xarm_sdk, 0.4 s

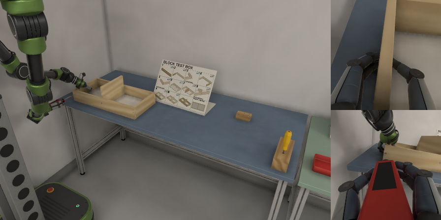R 419 199 51, 100 1 -5, 2 -96 27, 35, tips 0 -26 144, 12 26 146, -12 26 146. L 701 203 27, 66 5 -75, 4 -100 -3, 8, tips 0 12 144, 12 -13 146, -12 -14 146. Base. Camera -564 -1233 905, 74 44 -50, 51 -86 -1
right.set_servo_cartesian([419.2, 198.6, 50.6, 101.2, -74.2, 79.5])
right.set_gripper_position(234)
right.move_thumb(0.0, -26.0, 143.6)
right.move_index(11.5, 25.5, 145.5)
right.move_middle(-11.5, 26.1, 146.1)
left.set_servo_cartesian([701.0, 202.9, 27.4, -178.0, -41.2, 1.2])
left.set_gripper_position(54)
left.move_thumb(0.0, 11.6, 144.4)
left.move_index(11.5, -13.5, 146.0)
left.move_middle(-11.5, -13.6, 146.0)
base.move(0.0, 0.0, 0.0)

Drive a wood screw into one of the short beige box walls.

right.set_servo_cartesian([429.7, 199.6, 52.1, 103.2, -74.9, 77.5])
right.set_gripper_position(134)
right.move_thumb(0.0, 13.9, 122.6)
right.move_index(11.5, -7.5, 132.5)
right.move_middle(-11.5, -7.6, 132.7)
left.set_servo_cartesian([689.8, 201.9, 15.6, -177.9, -42.1, 1.2])
left.set_gripper_position(0)
left.move_thumb(0.0, -25.4, 118.4)
left.move_index(11.5, 17.8, 128.5)
left.move_middle(-11.5, 17.7, 128.4)
base.move(0.0, 0.1, 0.0)
